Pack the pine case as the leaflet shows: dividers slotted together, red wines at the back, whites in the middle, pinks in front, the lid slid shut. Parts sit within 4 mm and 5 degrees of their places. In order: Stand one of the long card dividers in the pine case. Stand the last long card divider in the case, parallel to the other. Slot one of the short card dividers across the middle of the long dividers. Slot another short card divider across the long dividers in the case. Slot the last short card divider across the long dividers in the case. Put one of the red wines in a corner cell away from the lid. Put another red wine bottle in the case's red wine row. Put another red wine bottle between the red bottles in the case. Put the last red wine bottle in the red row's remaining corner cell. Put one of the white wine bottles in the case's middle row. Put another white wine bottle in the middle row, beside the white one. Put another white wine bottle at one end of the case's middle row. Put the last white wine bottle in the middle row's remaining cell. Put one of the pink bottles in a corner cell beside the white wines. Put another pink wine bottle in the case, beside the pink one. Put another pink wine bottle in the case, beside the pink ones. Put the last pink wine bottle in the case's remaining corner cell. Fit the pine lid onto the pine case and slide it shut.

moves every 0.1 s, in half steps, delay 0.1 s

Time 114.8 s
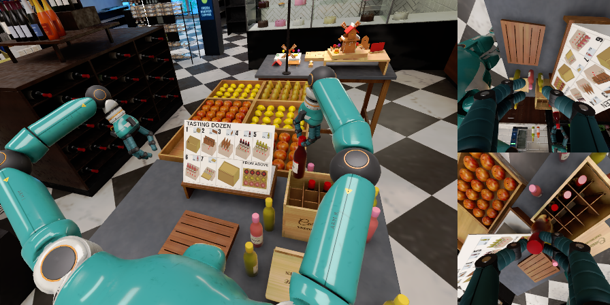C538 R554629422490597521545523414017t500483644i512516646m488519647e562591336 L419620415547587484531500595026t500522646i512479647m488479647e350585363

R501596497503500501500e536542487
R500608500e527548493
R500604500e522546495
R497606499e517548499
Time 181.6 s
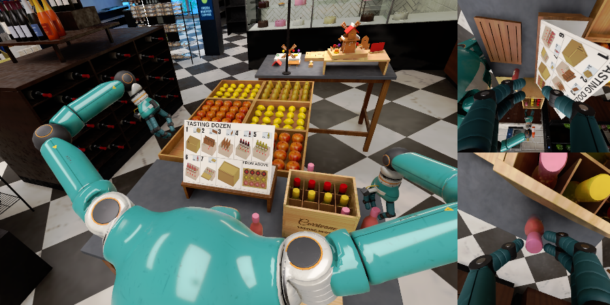C538 R612681381500600500479500598029t500476645i512522647m488523647e606597311 L431620445547587484531500595026t500522646i512479647m488479647e362585393

Rt500504500i500495500m500495500
Ri500495500m500495500
Rt500499500i500495500m500495500
Rt500501500i500499500m500499500
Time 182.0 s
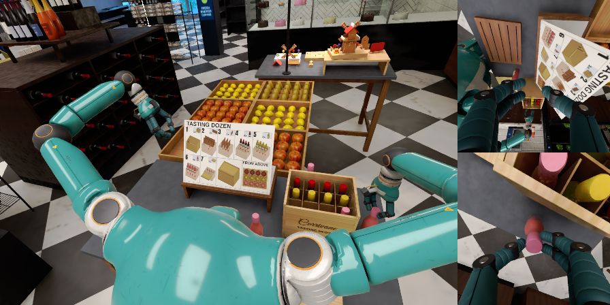C538 R612681381500600500479500598021t500479645i512517647m488518647e606597311 L430620445547587484531500595026t500522646i512479647m488479647e362585393

Rt500511496i500493497m500492497
Rt500522491i500486494m500486494
Rt500527487i500480491m500480491
Rm500480491
R500492500t500525488i500480491m500479491
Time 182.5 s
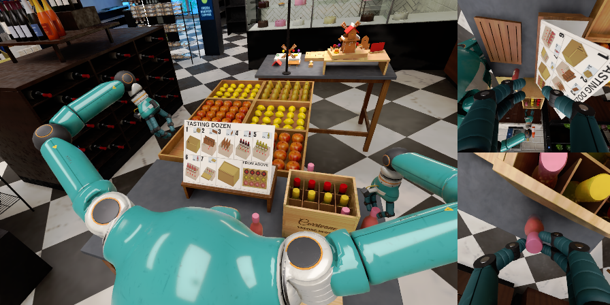C538 R612681381500600500479500598017t500482644i512515646m488516646e606597311 L431620445547587484531500595026t500522646i512479647m488479647e362585393

R500478500
R501460502
R498448501
R500452500
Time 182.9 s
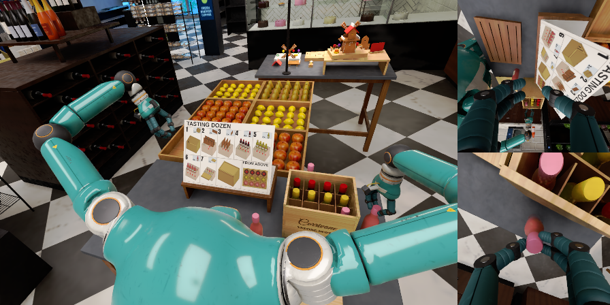C538 R612677381500600500479500598017t500482644i512515646m488516646e606596310 L431620445547587484531500595026t500522646i512479647m488479647e362585393

R500474500
hold
hold
hold
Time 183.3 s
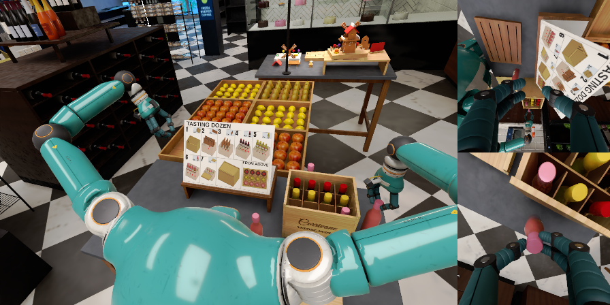C538 R612671381500600500479500598016t500482644i512515646m488516646e606595309 L431620445547587484531500595026t500522646i512479647m488479647e362585393

R498470501
R498438501e495482493
R500410500e492474492
R500394500e492474492
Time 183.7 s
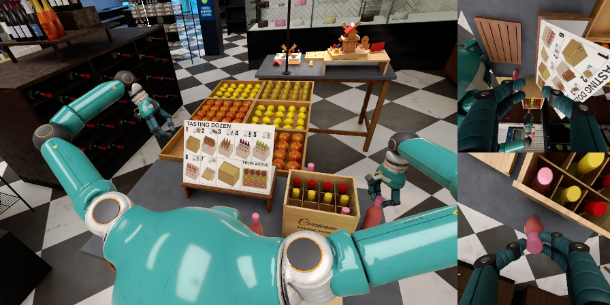C538 R612662381500600500479500598016t500482644i512515646m488516646e605591307 L431620445547587484531500595026t500522646i512479647m488479647e362585393

R500384500e492476497
R496382500498498501500e491476504
R484382503500492500500e491474508
R467394505500482500500e488472514
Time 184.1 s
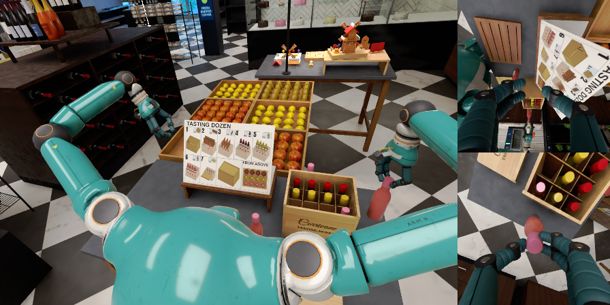C538 R612637381500600500478500597016t500482644i512515646m488516646e603586307 L431619445547587484531500595026t500522646i512479647m488479647e362585393

R440422508498466501500
R414444513500452500500
R400476515501442502500
R395492515501440502500
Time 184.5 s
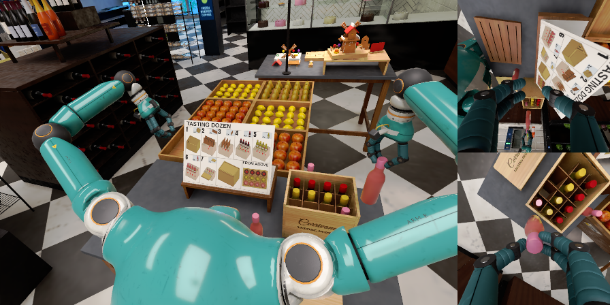C538 R600623383500600500456500590016t500482644i512515646m488516646e601582310 L431620445547587484531500595026t500522646i512479647m488479647e362585393

R408500514501448502500
R424500511501458502500e491484519
R444498507501468502500
R457498506501476502500
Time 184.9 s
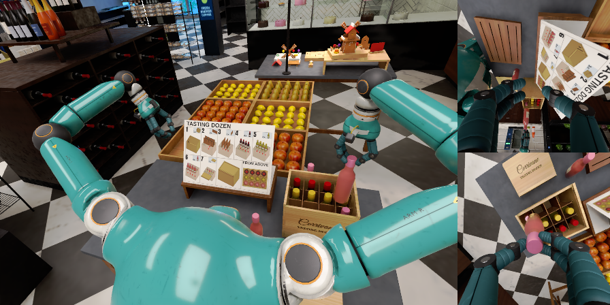C538 R578622385499600501422499563016t500482644i512515646m488516646e599579315 L431620445547587484531500595026t500522646i512479647m488479647e362585393

R473498503501484502500
R486498502501492502500
R494498501501496502500
R496498502
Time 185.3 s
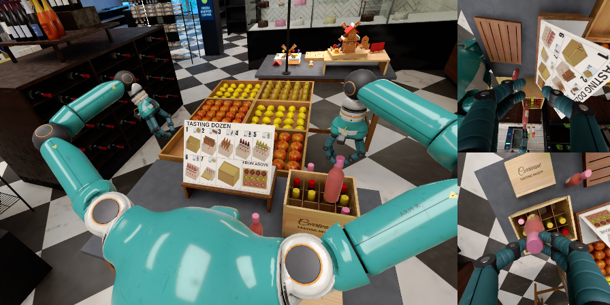C538 R573622386499600501417498555016t500482644i512515646m488516646e599579316 L431620445547587484531500595026t500522646i512479647m488479647e362585393

R498502501
R500504500
R500506500
R500506500
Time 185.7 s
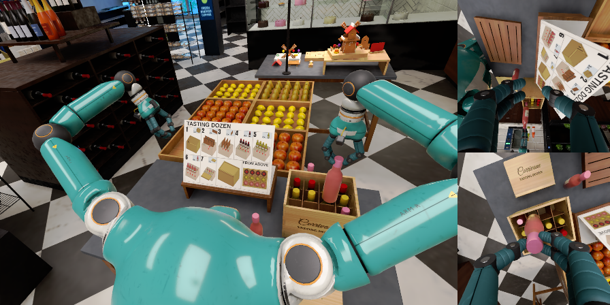C538 R573623386498600501416498554016t500482644i512515646m488516646e599579317 L431620445547587484531500595026t500522646i512479647m488479647e362585393

R499506498
hold
R500500500
hold
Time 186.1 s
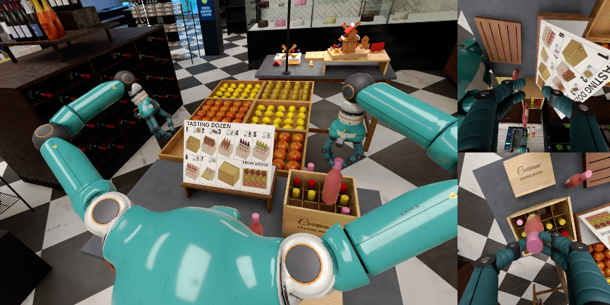C538 R572625386498600501416498554016t500482644i512515646m488516646e599580316 L431620445547587484531500595026t500522646i512479647m488479647e362585393

hold
hold
R498528496499498498500
R499562494500498496500
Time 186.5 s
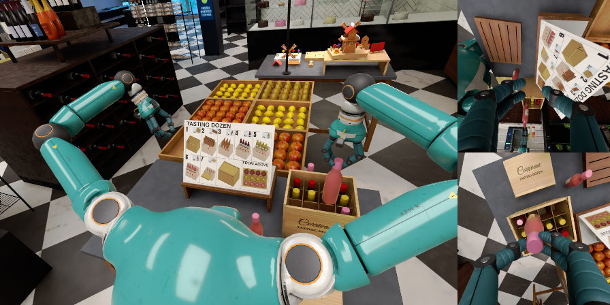C538 R573625386498600501416498554016t500482644i512515646m488516646e599580316 L431620445547587484531500595026t500522646i512479647m488479647e362585393

R502586495
R501598497
R500606500500500500500e509524505
R500606500e507522510
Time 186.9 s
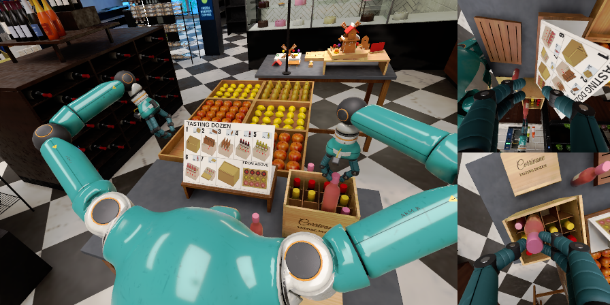C538 R573646385500600501416499554016t500482644i512515646m488516646e602586316 L431620445547587484531500595026t500522646i512479647m488479647e362585393

R500602500e506526515
R499600498e507530517
R502584499e505524515
R500570500
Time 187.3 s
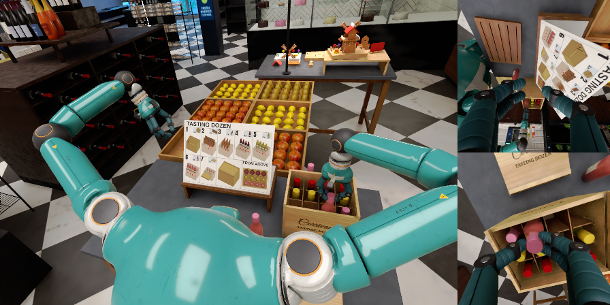C538 R573668385500600501416499554016t500482644i512515646m488516646e603592320 L431620445547587484531500595026t500522646i512479647m488479647e362585393

R499550498
R499530498
R500514500
hold
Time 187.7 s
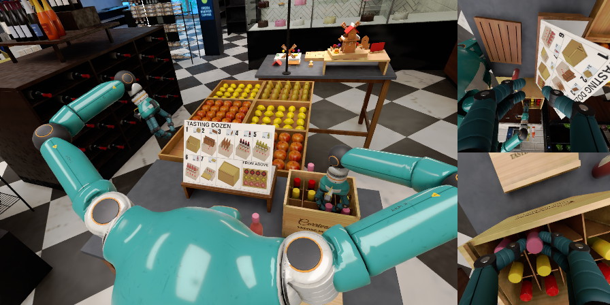C538 R573678385500600501416499554016t500482644i512515646m488516646e604595321 L431620445547587484531500595026t500522646i512479647m488479647e362585393

R500498500
hold
hold
R498498501
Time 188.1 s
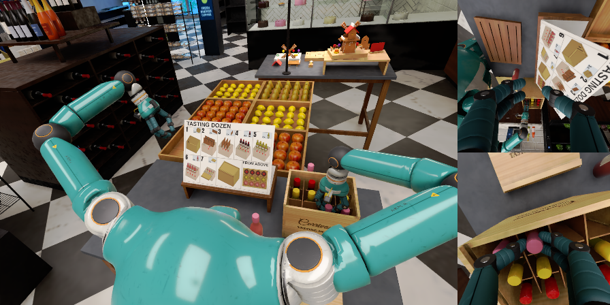C538 R573679385500600501416499554016t500482644i512515646m488516646e604595322 L431620445547587484531500595026t500522646i512479647m488479647e362585393

hold
R498502501
hold
R500500500
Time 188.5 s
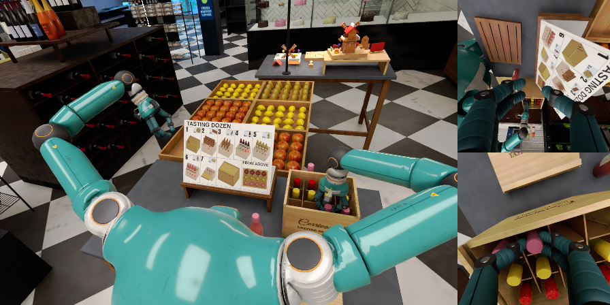C538 R572679385500600501416499554016t500482644i512515646m488516646e604595322 L431620445547587484531500595026t500522646i512479647m488479647e362585393

R500500500
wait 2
R500502500t500513495i500490496m500489496
Rt500500501i500499500m500499500
Rt500499500i500501500m500501500
Rt500498500i500502500m500502500
Rt500499499m500502500
hold
R500486500i500501500
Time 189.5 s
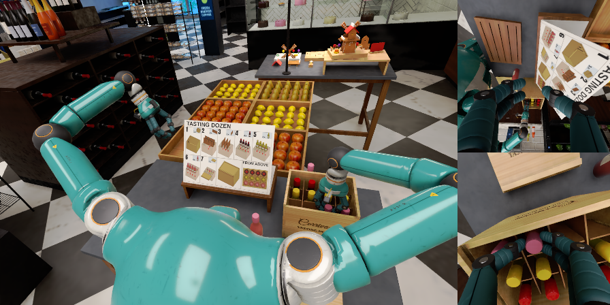C538 R572679385500600501416499554022t500479645i512518646m488518647e604595322 L431620445547587484531500595026t500522646i512479647m488479647e362585393

R500458500
R494438501500498500500
R482430499500494500500t500501500i500502500m500502500
R460444498500486500500t500500501
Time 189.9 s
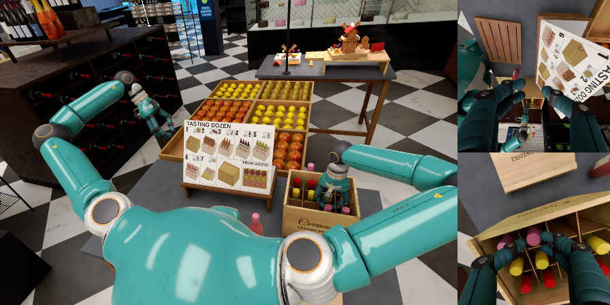C538 R571670385500600501415499553023t500479644i512519646m488519647e603592320 L431620445547587484531500595026t500522646i512479647m488479647e362585393

R430470500500476500500i500502500e485480531
R404492500497468499500t500499501e480482554
R389500500498464501500e475486568
R386502499498462501500
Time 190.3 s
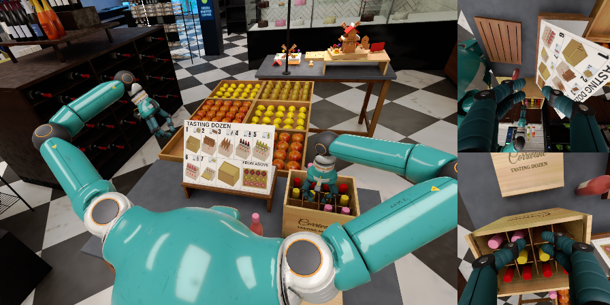C538 R555664385500600501406500535025t500479645i512520646m488521647e599588330 L431620445547587484531500595026t500522646i512479647m488479647e362585393

R385500497500460500500
R385502497500460500500
R384502498499462503500e443490586
R386502499499462503500e435490582
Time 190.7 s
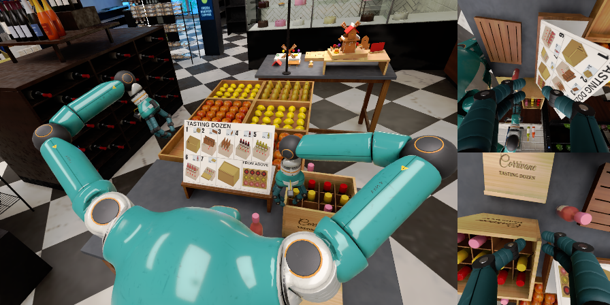C538 R533664384501600500400501509025t500478646i512521646m488521647e592587343 L431620445547587484531500595026t500522646i512479647m488479647e362585393

R393504498500464500500e431496578
R412514499500470500500e439504566
R445532498501480502500e459516546
R474534500501490502500
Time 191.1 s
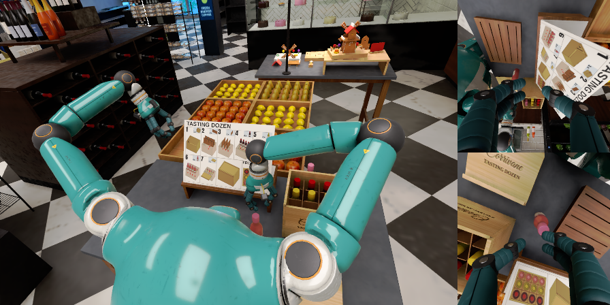C538 R508667383501600500402501481025t500478646i512521646m488521647e575587363 L430620445547587484531500595026t500522646i512479647m488479647e362585393

R492516501
hold
hold
hold
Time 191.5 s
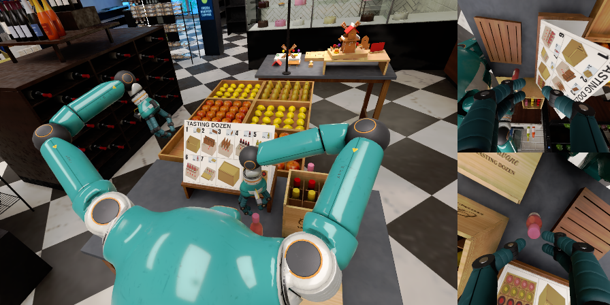C538 R507670383500600500402500479025t500478646i512521646m488521647e574588364 L431620445547587484531500595026t500522646i512479647m488479647e362585393

R502522499t500495500i500505500m500505500
R504544498
R503552497m500504500
R501544497
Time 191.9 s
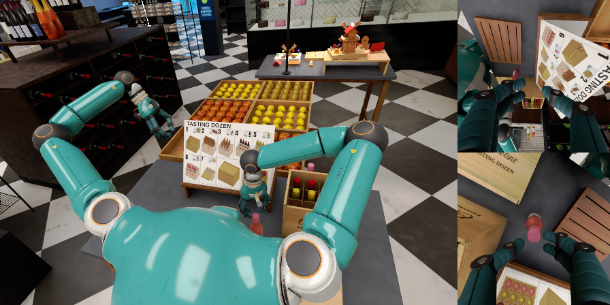C538 R507675383500600500402500479031t500475646i512524646m488524647e575591365 L430620445547587484531500595026t500522646i512479647m488479647e362585393

R501528497
hold
hold
hold
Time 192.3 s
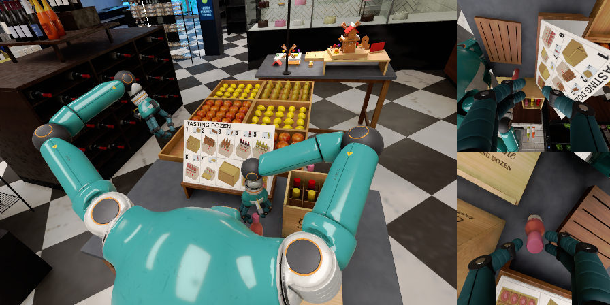C538 R507681383500600500402500479035t500473646i512526646m488525647e574595367 L430620445547587484531500595026t500522646i512479647m488479647e362585393

Rt500505500i500495500m500495500
hold
Rt500505500m500495500
Rt500505500i500495500m500494500
Rt500505500i500495500m500495500
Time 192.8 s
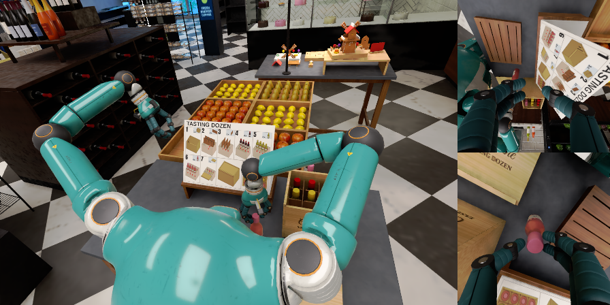C538 R507681383500600500402500479025t500478646i512521646m488521647e574595367 L430620445547587484531500595026t500522646i512479647m488479647e362585393

Rt500505500m500494500
Rt500501500i500495500m500500499
Rt500510496i500493498m500491497
Rt500520490i500486494m500484493
Rt500524488i500483492m500480492
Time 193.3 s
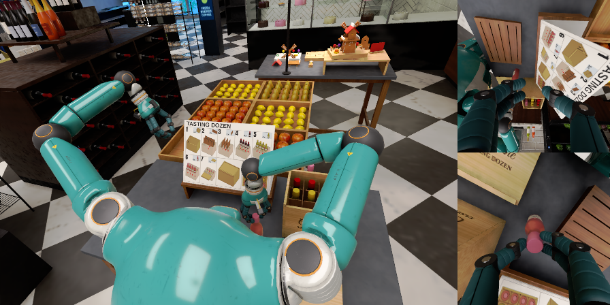C538 R507681383500600500402500479018t500482645i512517647m488517647e574595367 L430620445547587484531500595026t500522646i512479647m488479647e362585393

R500492500t500519491i500486494m500485494
R500478500t500519492m500485495
R499462503t500520491i500485494m500483494
R498448501t500522490i500483493m500481493e500464485
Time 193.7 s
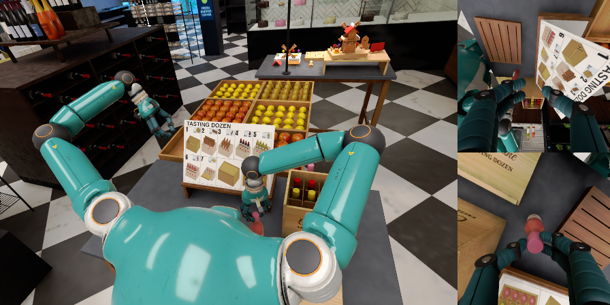C538 R507677383500600500402500479017t500483645i512517646m488517647e575593366 L431620445547587484531500595026t500522646i512479647m488479647e362585393

R500452500t500525488i500481492m500479491
R500474500t500526487i500480492m500478491
hold
Ri500480491
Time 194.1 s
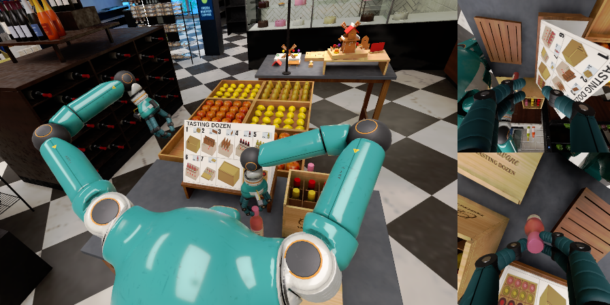C538 R507671383500600500402500479016t500483645i512517646m488517647e575588364 L430620445547587484531500595026t500522646i512479647m488479647e362585393

hold
R502484499
R506456499498502501500
R510426502498504501500
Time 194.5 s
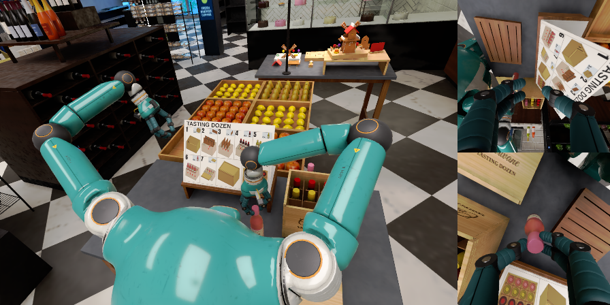C538 R508667383500600500402500479016t500483645i512517646m488517647e576587362 L430620445547587484531500595026t500522646i512479647m488479647e362585393

R514402503500504500500
R516388502500504500500e511446456
R518384501500506500500e509448455
R528386503500508500500e512458453
